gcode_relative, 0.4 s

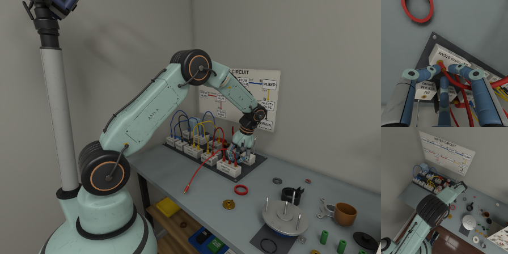R 533 -40 92, -6 26 -96, -2 96 26, 19, tips 0 -17 147, 15 9 147, -16 9 146. Base. Camera -153 -513 590, 61 70 -38, 74 -67 -5

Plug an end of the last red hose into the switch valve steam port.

G91 G1 X0.0 Y0.0 Z0.0 A0.0 B0.0 C0.0 S9.1
M100 (thumb) 0.0 4.8 0.1
M100 (index) -4.9 -2.0 -0.1
M100 (middle) 4.2 -1.9 -0.1
